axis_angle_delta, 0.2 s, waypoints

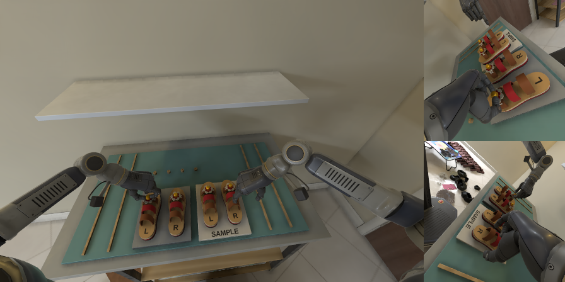R 399 -100 139, 0 0 -100, -17 99 0, 43, tips 15 7 125, 15 87 125, 7 43 74, -10 40 66, -22 39 59. L 414 259 86, 0 1 -100, -26 97 1, 3, tips 18 -34 106, 18 -60 108, 7 -43 69, -9 -40 61, -21 -40 55. Base. Camera 116 5 669, 73 4 -68, 5 -100 0

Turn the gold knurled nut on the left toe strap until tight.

right position: 0.0 0.0 0.0; gripper: 4.3; thumb: 0.0 -0.1 0.0; middle: 0.0 0.0 0.0; ring: 0.0 0.0 0.0; little: 0.0 0.0 0.0
left position: 0.0 -0.2 0.0; rotation: 0.00 0.00 -1.00 27.5; gripper: 0.0; thumb: 0.0 -0.5 -0.2; index: 0.1 0.6 -0.3; middle: 0.0 0.0 -0.2; ring: 0.0 0.0 -0.2; little: 0.0 0.0 -0.1
base: 0.0 0.0 0.0
